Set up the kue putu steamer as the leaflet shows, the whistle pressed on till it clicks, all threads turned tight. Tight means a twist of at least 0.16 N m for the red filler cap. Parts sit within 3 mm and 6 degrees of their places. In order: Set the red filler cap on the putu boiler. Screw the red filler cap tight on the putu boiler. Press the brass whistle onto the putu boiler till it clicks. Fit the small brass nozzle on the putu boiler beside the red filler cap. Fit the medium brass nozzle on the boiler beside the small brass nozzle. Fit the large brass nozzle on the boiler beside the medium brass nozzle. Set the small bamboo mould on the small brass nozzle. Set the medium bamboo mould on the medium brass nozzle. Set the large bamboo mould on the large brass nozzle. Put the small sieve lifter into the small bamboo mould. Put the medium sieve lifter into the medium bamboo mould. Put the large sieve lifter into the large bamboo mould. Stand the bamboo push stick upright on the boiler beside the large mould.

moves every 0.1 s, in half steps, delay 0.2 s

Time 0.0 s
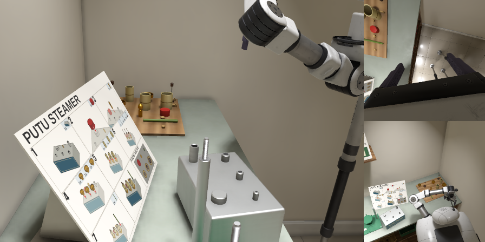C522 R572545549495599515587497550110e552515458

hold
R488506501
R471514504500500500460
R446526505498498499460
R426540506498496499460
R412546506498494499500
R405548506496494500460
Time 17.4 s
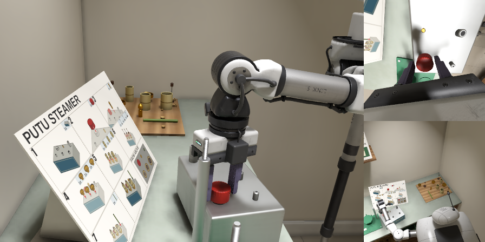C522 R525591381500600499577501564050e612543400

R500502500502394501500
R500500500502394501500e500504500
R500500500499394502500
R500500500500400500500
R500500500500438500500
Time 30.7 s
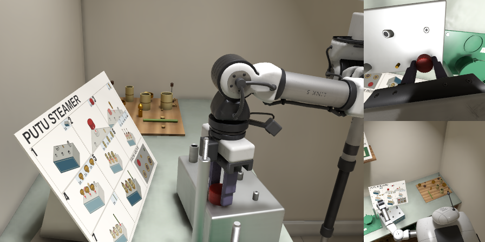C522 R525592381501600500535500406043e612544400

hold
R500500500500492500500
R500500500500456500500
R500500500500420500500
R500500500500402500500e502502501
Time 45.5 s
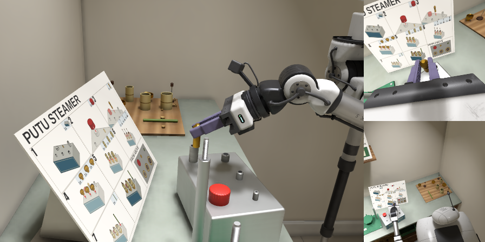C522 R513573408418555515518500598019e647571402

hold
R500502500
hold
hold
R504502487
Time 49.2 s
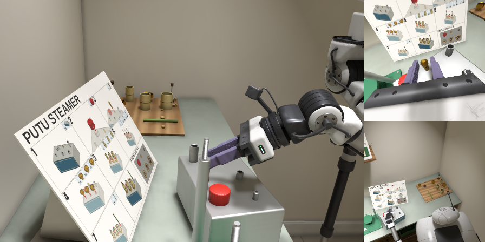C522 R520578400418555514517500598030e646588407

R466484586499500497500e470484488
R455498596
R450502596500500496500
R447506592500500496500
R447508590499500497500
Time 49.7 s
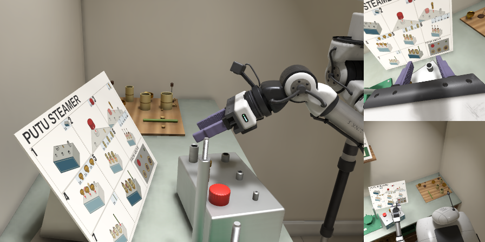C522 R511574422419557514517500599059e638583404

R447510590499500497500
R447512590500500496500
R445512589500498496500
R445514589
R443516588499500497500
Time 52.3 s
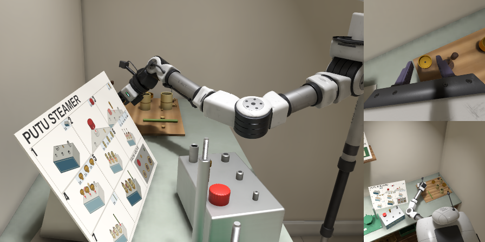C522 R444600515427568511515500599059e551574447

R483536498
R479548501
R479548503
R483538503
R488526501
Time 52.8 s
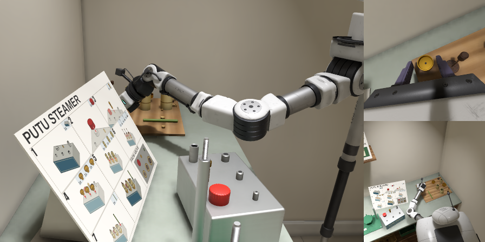C522 R440609515428568511515500599059e551577451

R495514502
hold
hold
R500498500500500500479
hold
hold
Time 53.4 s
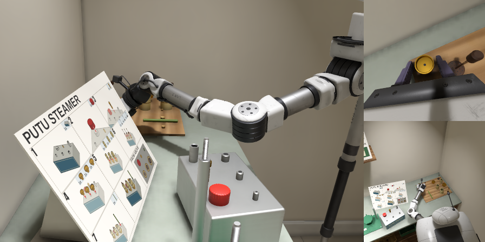C522 R438613516427568511515500599059e550579452

hold
hold
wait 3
R503480499
R508460497
R528440485500498500500
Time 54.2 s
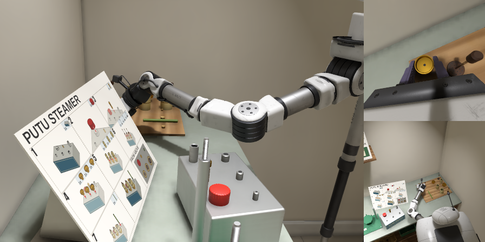C522 R439613516428568511515500599044e550578452

R547434468500496500500
R560438447500492500500e529480436
R565446432501488498500
R565454423501482498500
R563460418500478500500
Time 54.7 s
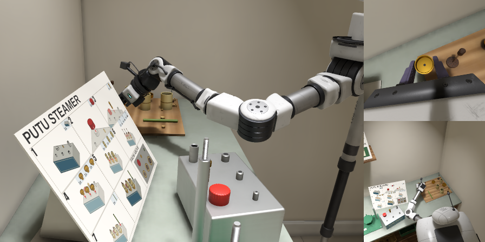C522 R449597507427568507510500599044e556573438

R562466415498478499500
R563468413498478499500
R564472411501476498500
R563474409501476498500
R563476409500476500500
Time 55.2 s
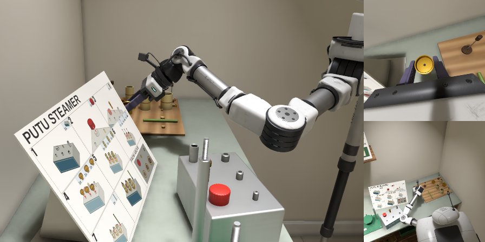C522 R467586485427568493491500600044e569572423

R563476409498476499500
R562478406499476497500
R562480406501476498500
R562482406500478500500
R562484406500478500500
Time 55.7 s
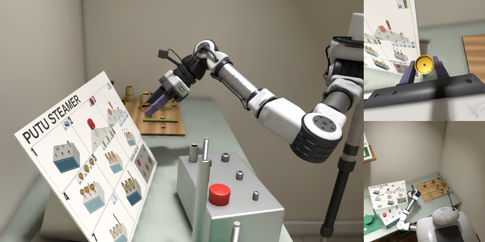C522 R484580460430568477469500595044e585572412

R562484406500476500500
R562486406500476500500
R562488406498476499500
R562488403498476499500
R561488405501476498500
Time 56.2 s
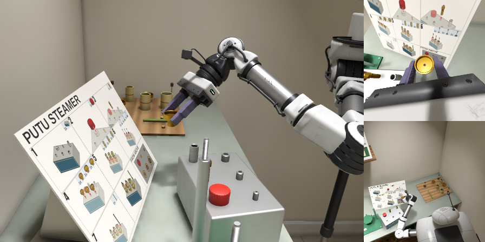C522 R501575435436568463450500587044e604573404

R562492406501478498500e572494485
R562494406500478500500e582474483
R562496406500476500500e583474486
R561498405500478500500e574490494
R558502406500482500500e569504501
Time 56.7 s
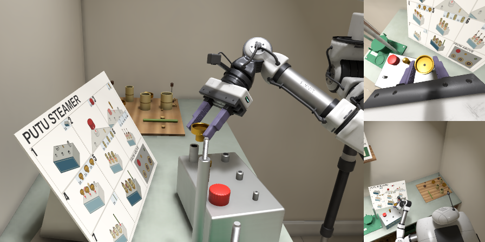C522 R518573409446568451432500574044e624570400

R556510410500486500500
R551516420500490500500
R534522441500494500500
R518524464
R507514486
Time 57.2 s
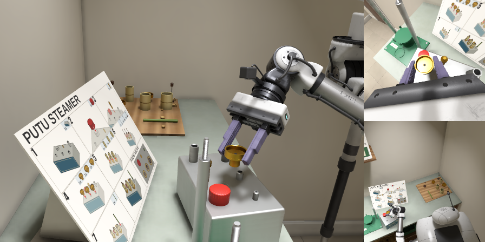C522 R533576386453568444423499564044e641573401

R504504497
hold
hold
hold
Re488524505
Re477548511
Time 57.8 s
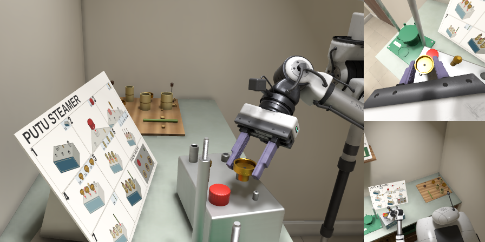C522 R534578383454568444423500563044e643575402

R498500499e471554514
Re471554517
Re471552519
R515502496497500501500
R531506491
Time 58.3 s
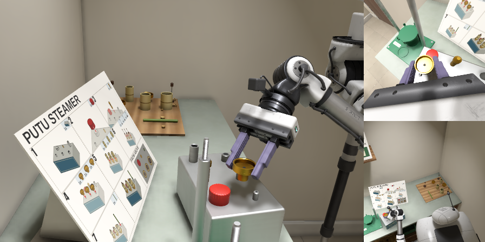C522 R534578383453568444423500563044e636588406

R536512491498500499500e531522513
R528520494
R513524497
R505522498
R503522499
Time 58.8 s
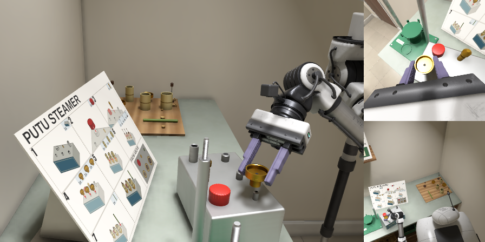C522 R541582381454568443423501564044e642594410

R500520500
R500520500
R500518500
R500512500
hold
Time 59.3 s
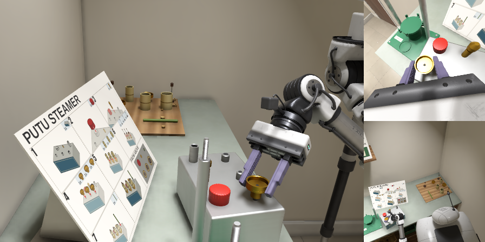C522 R541588381454568443423501564044e643598412

hold
R500502500500500500510
hold
hold
hold
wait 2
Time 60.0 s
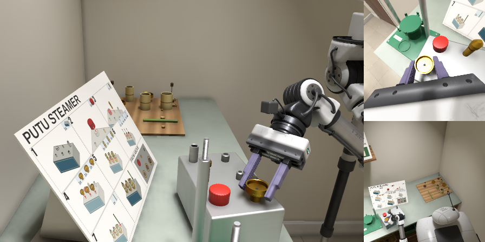C522 R541589381453568443423500564054e644599412

R503494504
R510478512
R511462528500500500512e500468482
R502456550e504434466
R489462572501502498500e502408456
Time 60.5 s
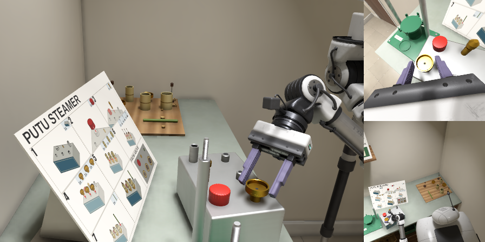C522 R543584384453568443423500564066e644596411

R473474589501506498500e488396456
R462486599504508497500e465404463
R455494603504512497500e450412471
R452498606504516497500e439436479
R451498603504520497500e424464491
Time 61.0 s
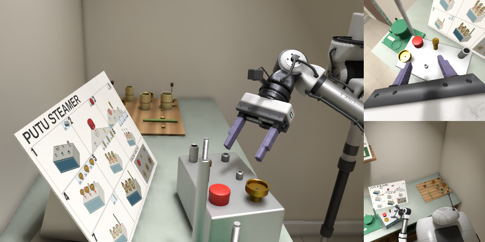C522 R535578408451569446427501568066e638571400

R448500604504522496500e423454493
R447502601504520496500e419448497
R447504601504520497500
R447506601504522497500
R446506600504522497500
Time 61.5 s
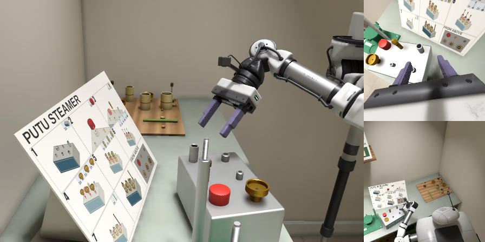C522 R521578436444572458441501580066e616559399

R446506600502520496500
R447506601502520496500
R447508601504520496500
R446508600504522496500
R447508598502522496500
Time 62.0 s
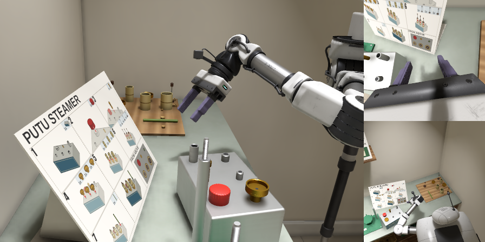C522 R506580463441575471457501590066e589557407

R447510598502520496500
R446510600502520496500
R446510600502522496500
R447512598502522496500
R447512598502520496500
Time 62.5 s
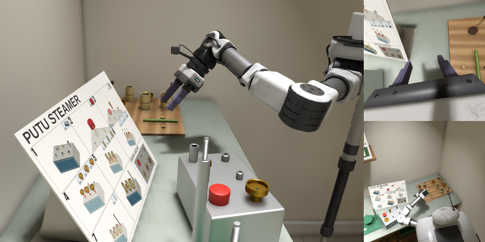C522 R491583490440578484476501597066e568555422

R445512598502520496500
R445514598502520496500
R446514596501522498500
R446514596501522498500
R446516596502520496500
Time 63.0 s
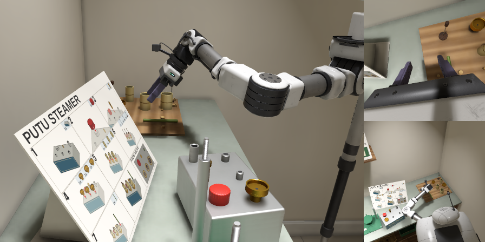C522 R476587517441581496495501600066e552555441

R445516598502520496500
R445518598501520498500
R444520595501520498500
R443520592501518498500
R444522590501514498500
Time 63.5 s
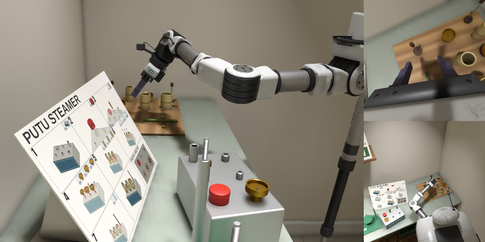C522 R461592543445583507513500599066e542555464

R447528585501510498500
R451530572500506500500
R463528547
R477522524501502503500
R489512508
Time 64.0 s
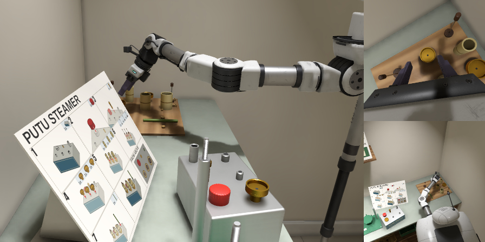C522 R448599564447584511521501598066e538556489

hold
hold
hold
R494518499
R487536500
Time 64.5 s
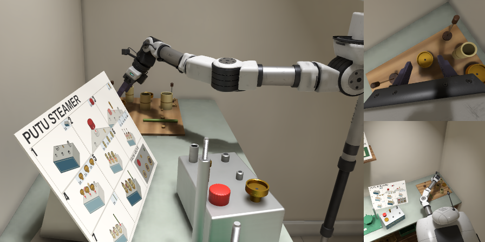C522 R447601565447584512522500598066e538557491

R483546503
R486546502
R488538501
R490526502
R495514502
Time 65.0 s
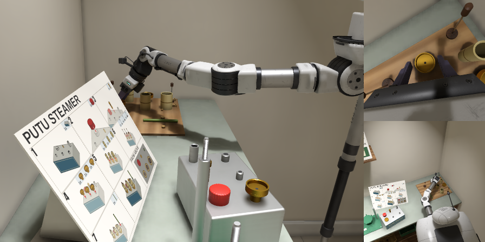C522 R443612565447584512522501598066e539562495

hold
hold
R500498500501500498479
hold
R500500500
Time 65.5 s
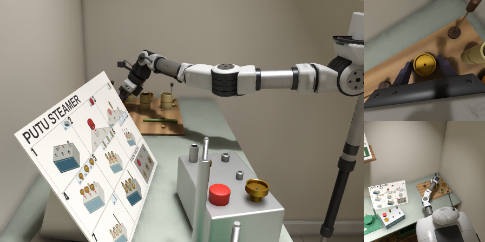C522 R443614565447584512522500598066e539562496

hold
hold
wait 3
R501480498
R505458494
R521442472500498500500
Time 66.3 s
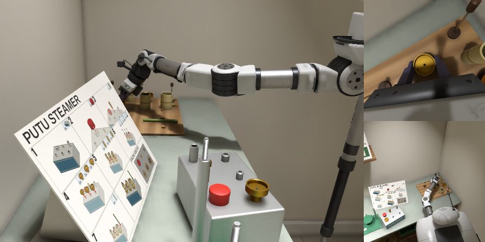C522 R443613565447584512522500598050e539562496

R537438444499496502500
R549446424500494500500
R555456416501490498500
R557464412499486497500
R559468409498482499500
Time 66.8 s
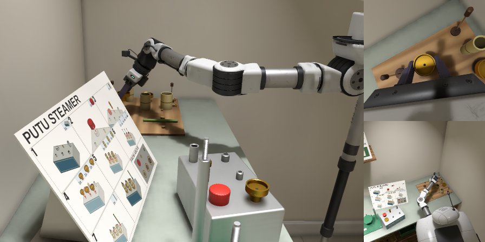C522 R451599553446584510518500598050e540557474

R562472408498480499500
R562474408501480498500
R560476407501480498500e534502419
R561478405498478499500
R561480405498478499500
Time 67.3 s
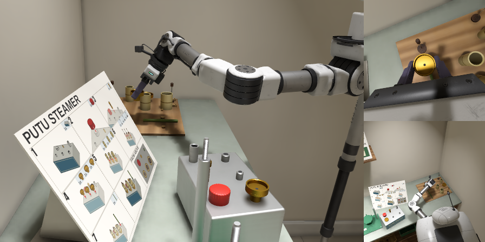C522 R468590528445584501501499600050e547555449

R561478405499480497500
R561480405499480497500
R561482405500478500500
R561484405500478500500
R561484405499480497500
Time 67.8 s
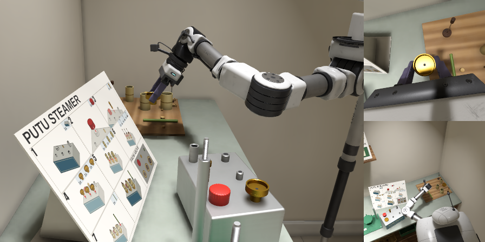C522 R484585503446584490482500598050e560554430

R561484405499480497500
R561484405500480500500e573482438
R562484403500478500500e581468440
R562486403498478499500e583474445
R561488405499480497500e590472449
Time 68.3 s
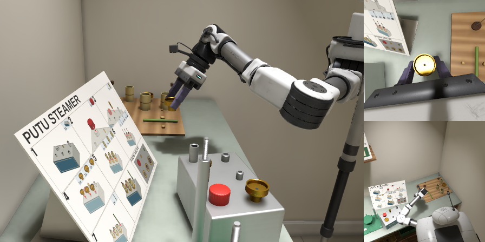C522 R500580478449584481464500593050e579551413

R560488402501480498500e598464455
R560488402500478500500e601478459
R562490403500478500500
R559492404500480500500
R557492403498480499500
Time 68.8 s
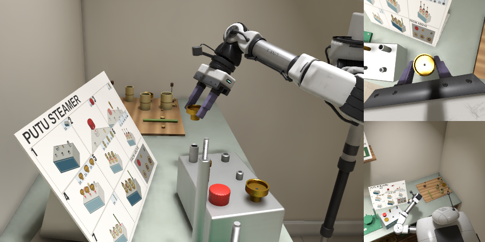C522 R517577452454584471446500584050e605546401

R557494403498482499500
R557496403500484500500
R552500405500488500500
R545504413500492500500
R531510433500494500500
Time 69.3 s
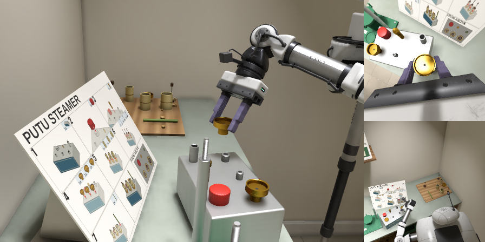C522 R533576425459584464433500574050e632550398

R516512454
R504508478
hold
R500498500
hold
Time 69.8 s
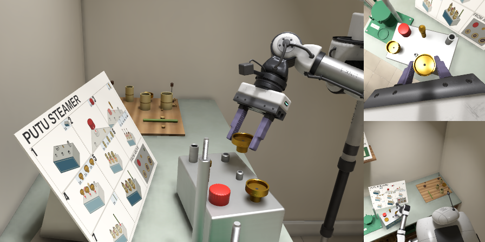C522 R539578412461584462431500572050e641553399

R499498497
R497500483
R495502466
R492506454498500499500
R491510451
R495516462
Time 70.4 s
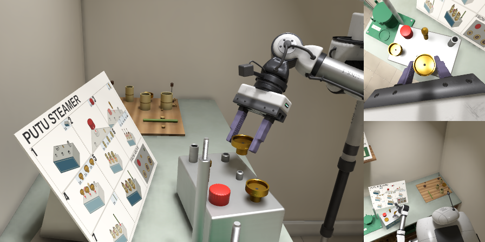C522 R538578407461584462431500572050e642554399

R498522477
R498522490
R499520497
R500520500
R500520500
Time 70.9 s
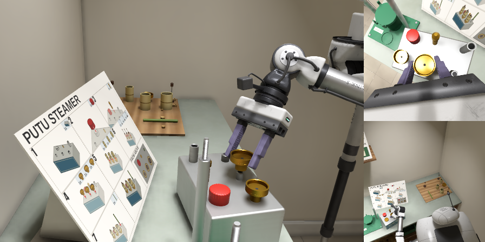C522 R536584400461584462431501572050e644557399

R502520501
R502516501
R500508500
hold
R500500500
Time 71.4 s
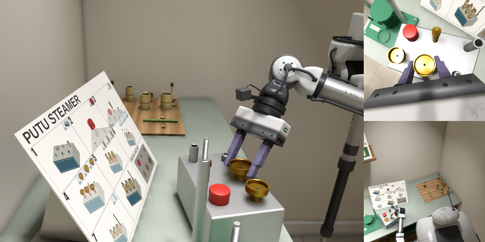C522 R537588400461584462431501572050e644560400

hold
R500500500500500500511
hold
hold
hold
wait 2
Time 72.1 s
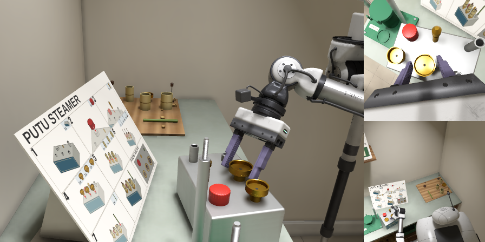C522 R536589400461584462431501572061e644560400

R502498501
R508482506
R512466517500500500512
R507456539
R500456563500502500500
R489466586500506500500
R479480601500508500500
